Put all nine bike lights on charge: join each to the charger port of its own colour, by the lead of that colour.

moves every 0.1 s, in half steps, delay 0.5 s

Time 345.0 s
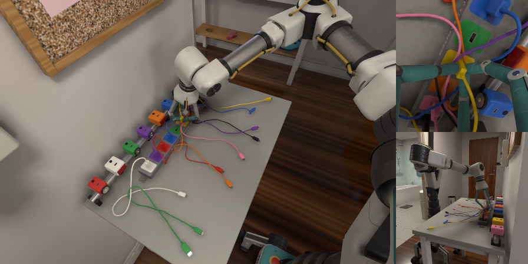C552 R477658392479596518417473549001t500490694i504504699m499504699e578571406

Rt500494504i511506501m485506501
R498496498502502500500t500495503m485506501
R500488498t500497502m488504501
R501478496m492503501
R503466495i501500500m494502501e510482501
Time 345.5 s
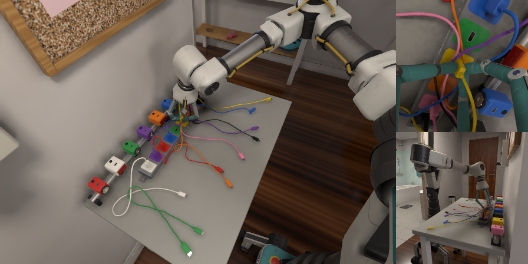C552 R477658392480597517417474549003t500487696i505504698m497504698e578571405

R507454493t500498499i503501500m493503501
R508438485i503502500
R508426471
R506422443m501500500
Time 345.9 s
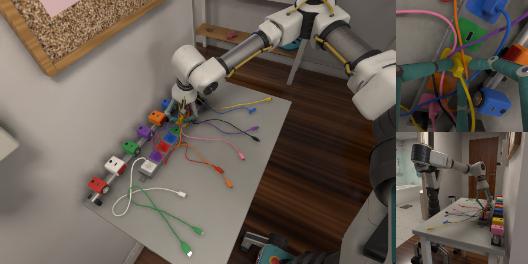C552 R476657392481596518417474550025t500481700i515509699m483510699e577570405

R502422417497500496500m504498500e478460489
R499432395492500489500m505498500e455456482
R496440387489502483500
R495456382484502476500
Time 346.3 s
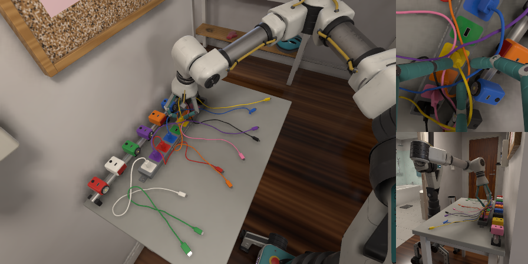C552 R477649391480596518417474550033t500479700i518511700m476512700e578567405

R493464382482504474500
R493470382480504473500e417470460
R493474380480504473500e415476456
R493480380480504473500e416482454
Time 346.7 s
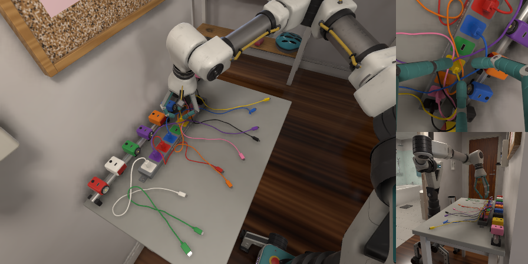C552 R478637377483597516417477550031t500479700i518511700m480511700e575560403

R493486380480504473500e420490453
R493492380478504473500
R493496380478504473500
R493500380478504473500
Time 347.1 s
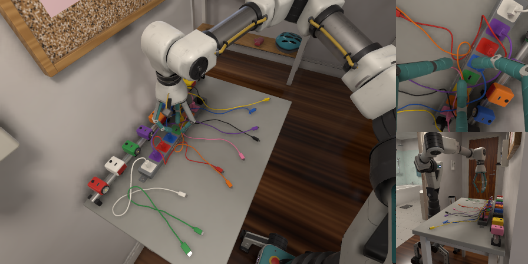C552 R478631357498600506416495553030t500479700i518511700m481511700e561554397

R493504380480504473500
R495508382480504473500
R495512382478504473500e431526443
R495518382478504473500e435532443
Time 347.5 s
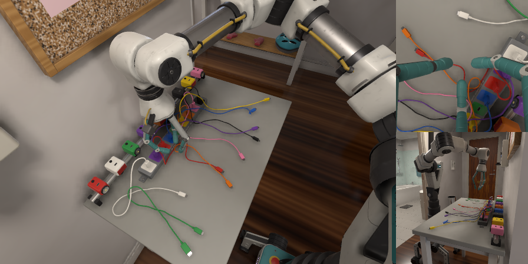C552 R478629335515599494418515555030t500479700i518511700m481511700e547551389

R495524382478506475500
R497532383478506475500
R500538387478504475500
R503550393478504473500
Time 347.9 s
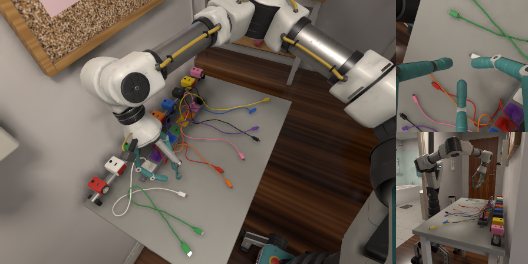C552 R478630314530594482423535554030t500479700i518511700m481511700e534554379

R506560400478504475500
R508568416480504477500
R511570436483504482500e477570467
R512564458488502488500
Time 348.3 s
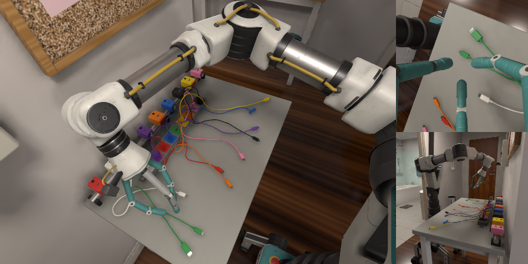C552 R478633294544585470432553550030t500479700i518511700m481511700e523560369

R511554478493502493500
R509534491
R505518495
hold
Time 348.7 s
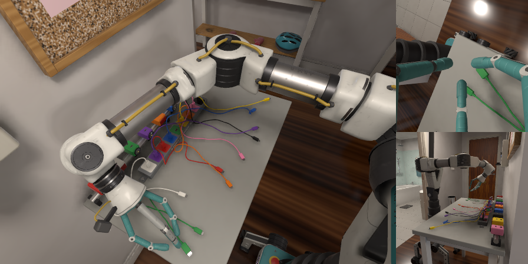C552 R480643277555573459442569544030t500479700i518511700m481511700e515573359

R502500498
hold
hold
hold
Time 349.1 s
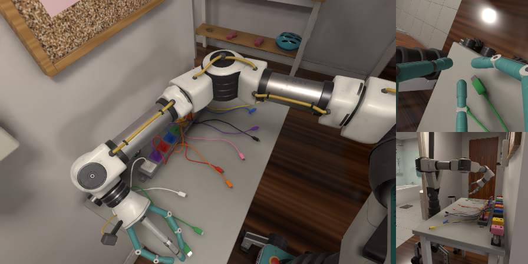C552 R482651273558568456446573541030t500479700i518511700m481511700e513582356

R505504503500502500500t500501500i499499500m501500500
R508510511500506500500t500505499i494496498m507497498
R513522522500512500500t500502500i499499500m502499500
R516530528500514500500
R516540528500516500500i502501501
R513544522500516500500
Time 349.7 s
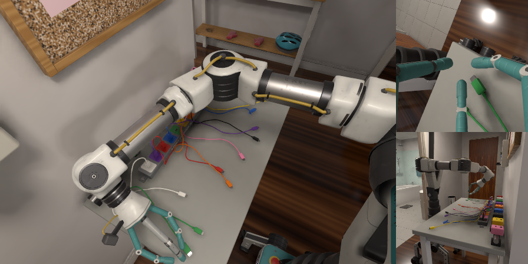C552 R482652273558568456446573542030t500479700i518511700m481511700e513582357

R510544515500518500500e523518531
R505540507500518500500
R502530502500514500500
R502522500500510500500
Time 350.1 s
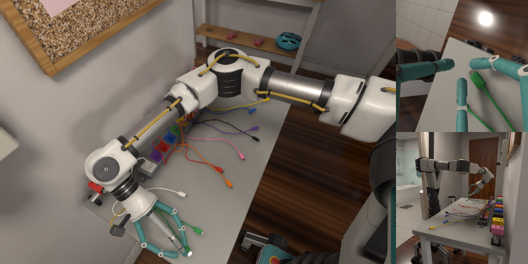C552 R484656277555568452449573545025t500481700i517510699m484509700e516583362

hold
R502504498502504500500
hold
Rt500503500i497500500m503500500
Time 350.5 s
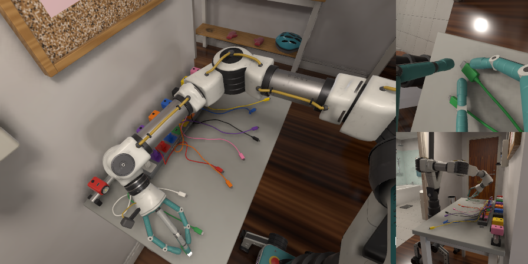C552 R485663279550568446454573550025t500481700i517510700m484509700e520587368

Rt500505500i495499500m504499500
Rt500505500m504499500
Rt500505500i496499500m504499500
Rt500505500i500501500m500501500
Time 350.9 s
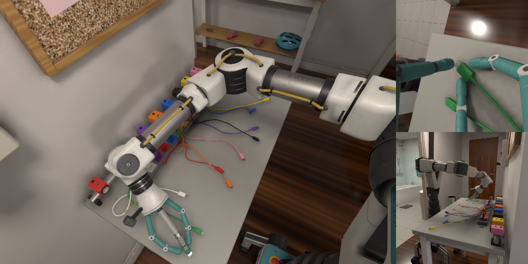C552 R484665279548568445456573551025t500481700i517508699m484508699e521588369

Rt500505500
Rt500505500
Rt500505500
Rt500505500
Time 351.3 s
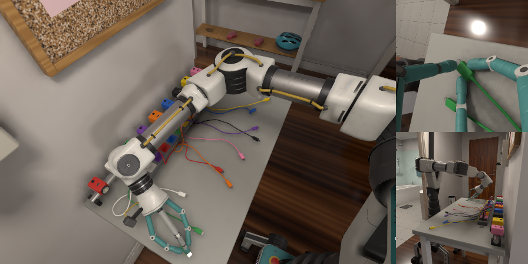C552 R485666279548568445456573552017t500486700i514507699m486507699e521588369

Rt500503498i494498498m506498498
Rt500505496i489495496m511495496
Rt500509495i484492494m516492494
Rt500507497
